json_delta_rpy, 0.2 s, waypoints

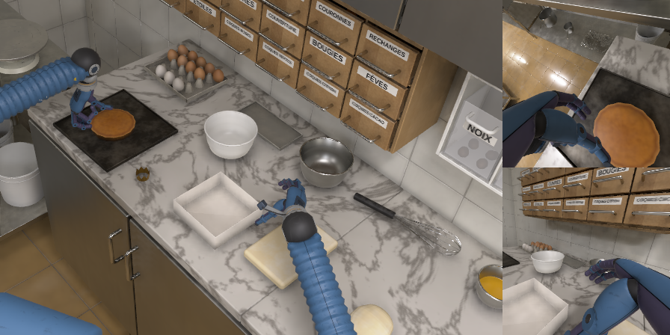R 856 149 143, 4 66 -75, 93 24 26, 116, tips 15 -27 139, 23 111 142, 6 111 142, -11 112 137. L 725 803 104, 53 -9 -84, 81 -25 54, 74, tips 15 0 143, 24 -89 142, 6 -89 142, -9 -31 70. Camera -82 -590 1430, 54 48 -70, 72 -69 9

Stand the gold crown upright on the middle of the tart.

{"right": {"position": {"x": 0.1, "y": 0.5, "z": -0.2}, "rotation": {"roll": -0.1, "pitch": 0.0, "yaw": 0.0}, "thumb": {"thumb_x": 0.7, "thumb_y": -0.3, "thumb_z": 0.5}, "index": {"index_x": 0.0, "index_y": -0.1, "index_z": 0.0}, "middle": {"middle_x": 0.0, "middle_y": -0.1, "middle_z": 0.0}, "ring": {"ring_x": 0.0, "ring_y": -0.1, "ring_z": 0.0}}, "left": {"position": {"x": -3.3, "y": -39.5, "z": 0.1}, "rotation": {"roll": 6.1, "pitch": 2.4, "yaw": -6.4}, "grip": 0.61, "thumb": {"thumb_x": -0.1, "thumb_y": 1.5, "thumb_z": -0.7}, "index": {"index_x": -0.1, "index_y": 3.3, "index_z": 0.0}, "middle": {"middle_x": 0.0, "middle_y": 4.0, "middle_z": 0.0}, "ring": {"ring_x": 0.0, "ring_y": 0.0, "ring_z": 0.1}}}
